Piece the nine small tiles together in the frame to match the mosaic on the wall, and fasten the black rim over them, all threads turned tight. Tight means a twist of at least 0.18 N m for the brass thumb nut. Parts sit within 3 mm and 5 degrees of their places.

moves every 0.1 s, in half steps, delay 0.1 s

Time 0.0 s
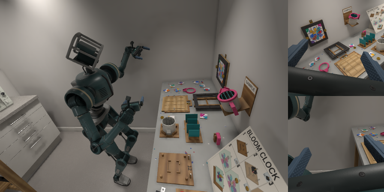C531 R464629454512509599599487489110e401672400 L492586568575513435436543436110e410641616

hold
R500496500 L500496500
R500482500e500482500 L500482500e500482500
R500466500e498464501 L500466500e499466498
R500454500e500454500 L500454500e500454500
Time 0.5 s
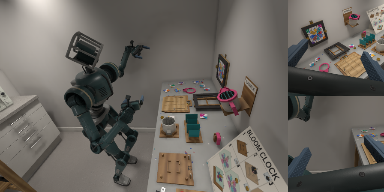C531 R464624454512509599599487489110e401668399 L492582568575513435436543436110e410636616

R500448500e506454498 L500448500e503450503
R500450500e506456498 L500450500e503452503
R500458500e502458499 L500458500e503458501
R500460500e500460500 L500460500e500460500
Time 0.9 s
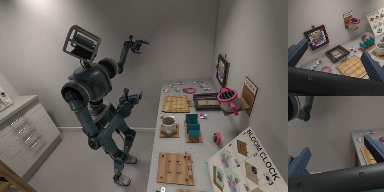C531 R464614454512509599599487489110e402658399 L492571567575513435436543436110e411626616

R500460500e500460500 L500460500e500460500
R500466500e496462501 L500466500e497464499
R500478500e491468504 L500478500e491474495
hold
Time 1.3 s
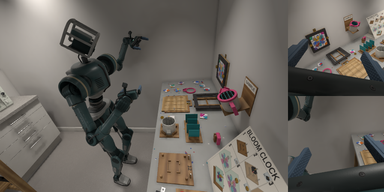C531 R464606454512509599599487489110e401650399 L492564568575513435436543436110e410618616

hold
hold
hold
hold
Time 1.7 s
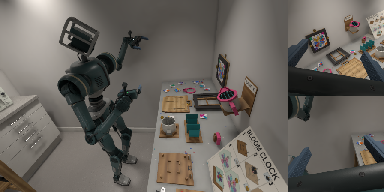C531 R464607454512509599599487489110e400650400 L492564567575513435436543436110e410618616

B500500503
B500500514
B500500528
B500500533
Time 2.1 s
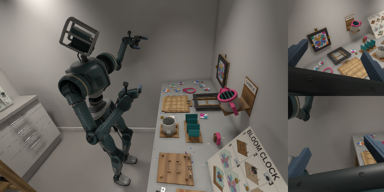C531 R466606458508509599599487493110e405650401 L489564572577513438439543433110e404618617

B500500524
hold
hold
hold
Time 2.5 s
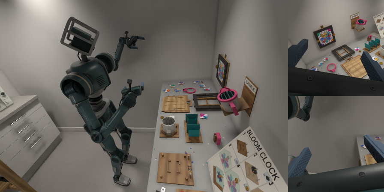C531 R467606462503509600599487498110e409650402 L485564577580513442442543431110e399618618

hold
hold
R499502498 L507500506501496497460
R500504494498504501500 L519498514504492494460
R501508487494508500500 L543496537508480484460
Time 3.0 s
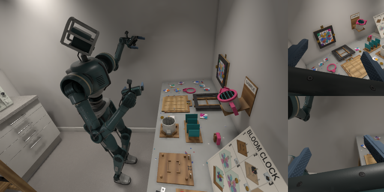C531 R467607461504509599599487497110e408650401 L486564578581512443444544430103e399618618

R502514478492512501500 L565492560517468472465
R503518471491516504500 L580490582528456463500
R502522467489518504500 L588484594538446456500
R502520467488518503500 L582480590551444451500
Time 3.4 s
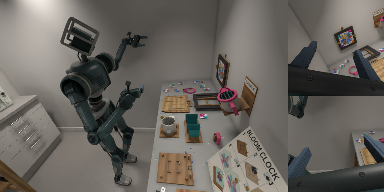C531 R468610456514516598599488488110e402650397 L501562592595499468476565428067e400618618

R504520466488518503500 L569476576564444450500e525508497
R504522466487518505500 L555472547573450451500e539520491
R504522466487520505500 L544468519582454452500
R502522467490518506500 L533472485586460457500
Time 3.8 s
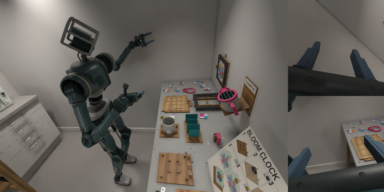C531 R468615448527526593596490475110e395649392 L516556605595470498528591469064e408622616

R503522464490518506500 L527480455589468460500
R505522464488520507500 L525494423595474462500
R504522466488520507500 L522508400596480466500
R503522464490520506500 L520524384595486468500
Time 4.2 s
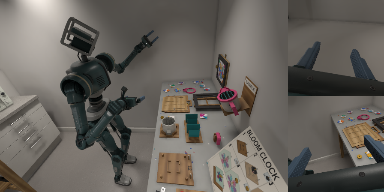C531 R469619442537534586593491463110e390647390 L521553596584447491553579531064e416627612

R501522465490518506500 L517540377594490471500
R504522466490518508500 L515556377587494476500
R504522466490520508500e478498498 L515568382583498477500
R503522464490520508500 L512580390581502480500
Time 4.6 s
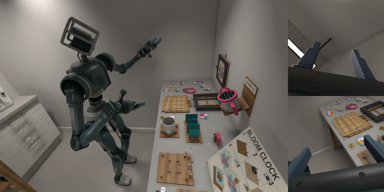C531 R469624434547543577587493451110e384646387 L525561569573446459561526575064e421627610

R503524464490520508500 L508590397578504484500e518470512
R504522466491520510500 L508598406574506485500e519466514
R505522464491520510500 L507606415576508485500e522456517
R505522464491518510500 L505614427575508487500e524450516
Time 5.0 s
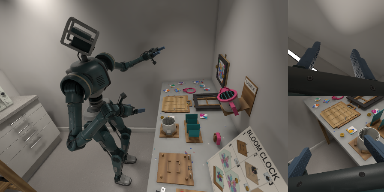C531 R470629426555551566579495438110e380645386 L527581546565469430563471572064e426622612

R503524464491520510500 L504620436575510489500e529446514
R503524464493520509500 L503626449575512489500e532450509
R503522464493520509500 L503632464578512490500e533458502
R505522464494520511500 L501636480579512492500
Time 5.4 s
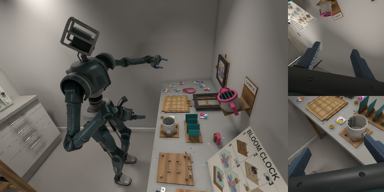C531 R471634418560559554569496428110e376644385 L528607532557506418562432538064e432611615

R503522464494520511500 L500636496579514492500
R503524464494520511500 L500636511583516492500
R503522464494520511500 L501634530588514493500
R505522464494520513500 L504624552590514494500
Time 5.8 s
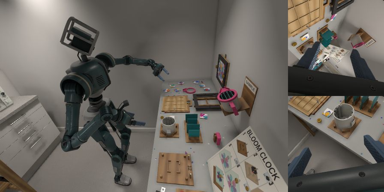C531 R472640409562568540556498417110e374642384 L528640531550555433557421477064e441607612

R505522464494520513500 L507612571594514497500
R505522464494520511500 L511598591600512496500
R503522464496520510500 L511578603602510496500
R503522464496520512500 L511560603593508495500
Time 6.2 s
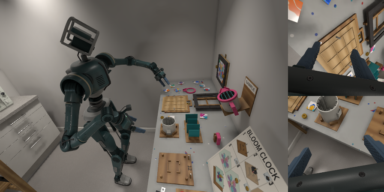C531 R473645401560575527543499410110e374641382 L530664548549585481549456425064e448609607

R503524464496520512500 L511548592580506496500
R504520466498518512500 L508540563555502497500
R503516471497516510500 L505534533528500500500
R501510482498510505500 L499526513511500500500
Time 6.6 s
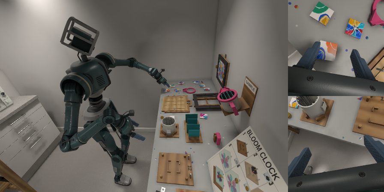C531 R473649393557581517529500404110e376639381 L532674565551583524545497411064e451613602

R501506491499504503500 L499514503
R499502496501502502500 L499506498500500500500
hold
R500500500
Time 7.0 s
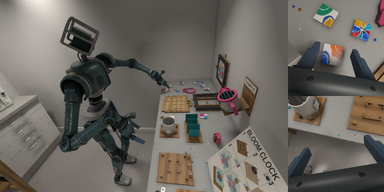C531 R473651391555582515526500403110e376639380 L532676566551582526545500411064e451613602

hold
L500502500
L498520501
L496540501500498500497
L494542502
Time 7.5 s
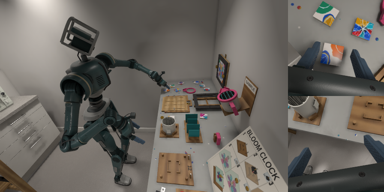C531 R473651391555582515526500403110e376639380 L532681566551582526546500411062e451615601

L496530501500500500495
L498518501
L499510498
L500506500
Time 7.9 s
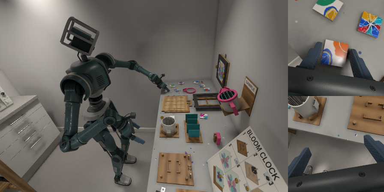C531 R473651391555582515526500403110e376639380 L531685566551582526546500411057e451617600

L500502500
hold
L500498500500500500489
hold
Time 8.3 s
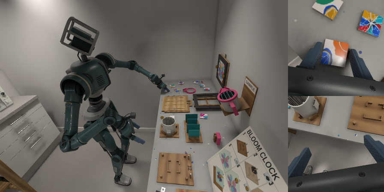C531 R473651391555582515526500403110e376639380 L531686566551582526546500411057e451617600

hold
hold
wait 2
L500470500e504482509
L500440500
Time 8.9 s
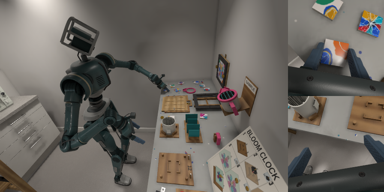C531 R473651391555582515526500403110e376639380 L531683566551582526546500411049e451616601

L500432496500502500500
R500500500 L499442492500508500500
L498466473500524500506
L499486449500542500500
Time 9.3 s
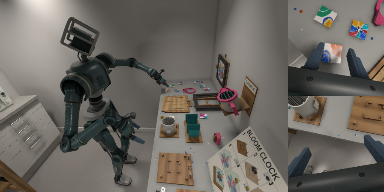C531 R473651391555582515526500403110e376639380 L531671564553582522538500408046e450611604

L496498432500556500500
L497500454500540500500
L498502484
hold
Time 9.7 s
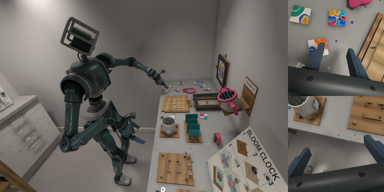C531 R473651391555582515526500403110e376640380 L530671554557582507512500401046e450610605

hold
L502504514500486500518
L502508532500472500500
L505522550500454500500
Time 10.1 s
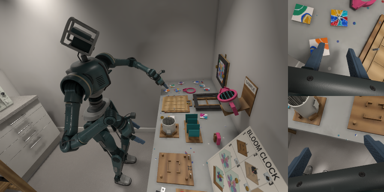C531 R473651391555582515526500403110e376640380 L530672556556582511519500402051e450611604

L506534558500444500500
L504532542500460500500
L501522519500484500500
L500508504500496500500
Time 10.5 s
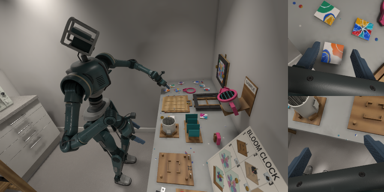C531 R473651391555582515526500403110e376640380 L532678566550582528549500413064e451615601

hold
hold
L500516500
L500530500502500499497
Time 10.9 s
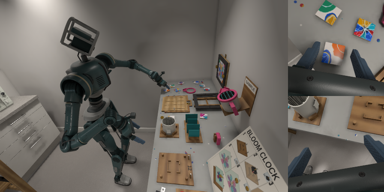C531 R473651391555582515526500403110e376640380 L532679566550582528549500413064e451615601

L500532500
L500524500500500500496
L500518500
L500510500
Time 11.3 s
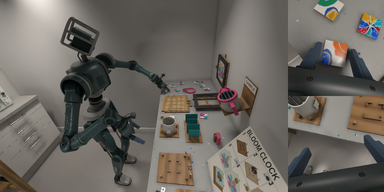C531 R473651391555582515526500403110e376640380 L532685566550582529550500413057e451618599

L500504500
hold
L500500500500500500489
hold
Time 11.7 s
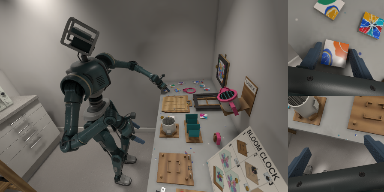C531 R473651391555582515526500403110e376640380 L532686566550582529550500413050e451618599

hold
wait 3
L500470500
L499440498
L501432497500502500500
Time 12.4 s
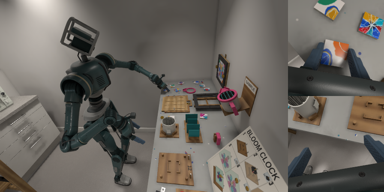C531 R473651391555582515526500403110e376640380 L532681566550582529550500413049e451616601

L501442491500508500500
L498462473500524500500
L497486449500544500500e496482512
L494498427500562500500
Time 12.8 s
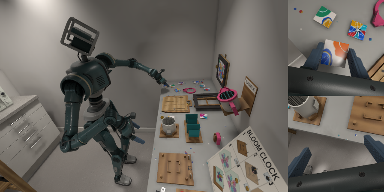C531 R473651391555582515526500403110e376640380 L531671562553582522537500407049e451612603

L495498412500576500500
L491500402500584500500
L491500402500586500500
L491500402500584500500
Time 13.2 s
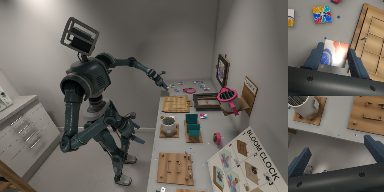C531 R473651391555582515526500403110e376640380 L530671545557582494488501401049e450610604

L488500401500584500500
L488500401500586500500
L486500402500586500500
L485500405500586500500
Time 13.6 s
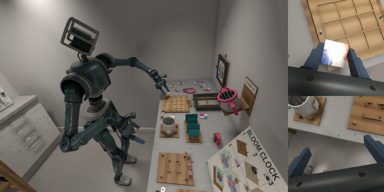C531 R473651391555582515526500403110e376640380 L527671521538582458426500433049e458610597

L485500405500586500500
L484502407500584500500
L485508414500578500500
L488520434499560498500
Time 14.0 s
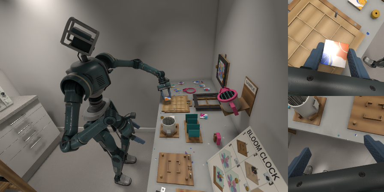C531 R473651391555582515526500403110e376640380 L524672503509582444401500483049e466612585

L492530454499544498500
L494528479502522499500
L497518493500508500500
hold
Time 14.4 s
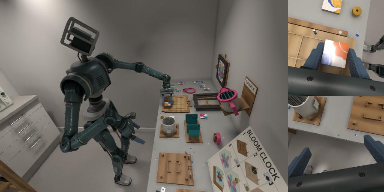C531 R473651391555582515526500403110e376640380 L522677492490582444402500518049e471616569

hold
hold
L501510502
L501520502
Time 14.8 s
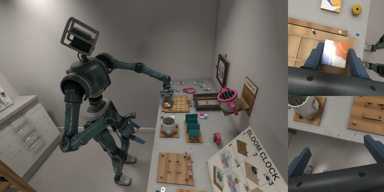C531 R473651391555582515526500403110e376640380 L522678492490582444402500518049e471617569

L498522501
L500516500
L500510500
L500506500500500500510
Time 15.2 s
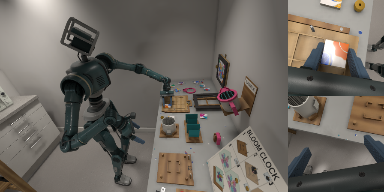C531 R473651391555582515526500403110e376640380 L522682492490582444402500518049e470618568

L500504500500500500507
hold
hold
L500498500
L500488500
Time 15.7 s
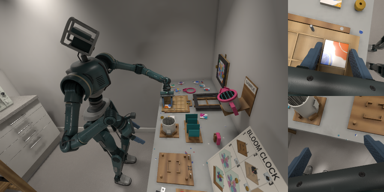C531 R473651391555582515526500403110e376640380 L522683492490582443402500518056e470619568

L501472502
L500450500
L500432500
L500422500
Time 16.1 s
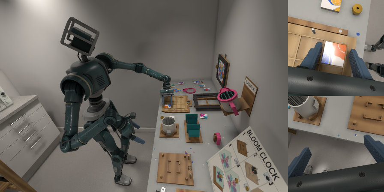C531 R473651391555582515526500403110e376640380 L522674492490582444402500518056e471614571

L500424500
L499434498500500500500
L500450500
L500472500
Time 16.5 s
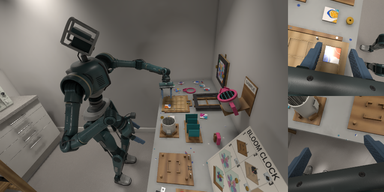C531 R473651391555582515526500403110e376640380 L522659492490582444402500518056e472608574

hold
hold
hold
B503497500
B508493500
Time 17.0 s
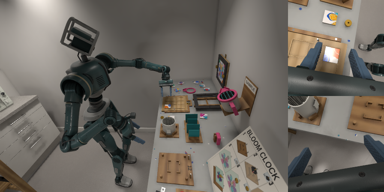C531 R474650391555582515526500403110e376640380 L522657492490582444402500518056e473608574

B513487500
B519482500
B524477500
B528474500
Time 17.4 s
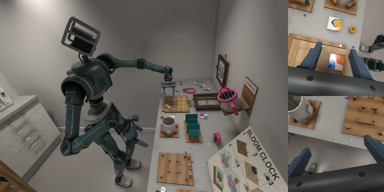C531 R479651384555582515526500403110e380640374 L527657484490582444402500518056e477608568

B531471500
B534467500
B535465500
B537465500
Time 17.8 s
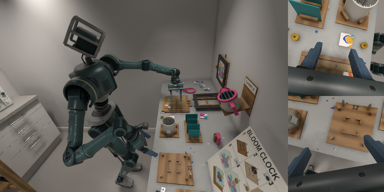C531 R490651368555582515526500403110e392640359 L539657469490582444402500518056e488608553

B537465500
B537465500
B536466501
B533468501
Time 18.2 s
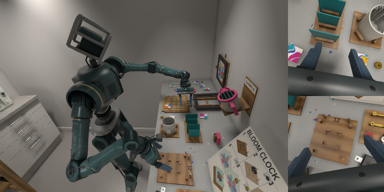C531 R506651348555582515526500403110e408640337 L554657448490582444402500518056e505608530

B531471500
B527474500
B523478500
B518482500
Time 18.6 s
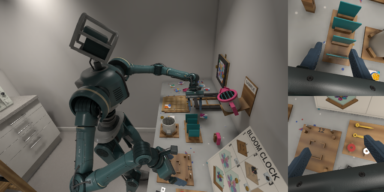C531 R516651334555582515526500403110e419640323 L564657434490582444402500518056e515608517

B513488500
B507493500
hold
hold
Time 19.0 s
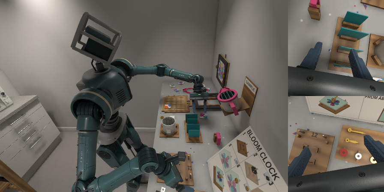C531 R519651330555582515526500403110e422640318 L567657430490582444402500518056e518608512

hold
hold
hold
L504500505502502499508
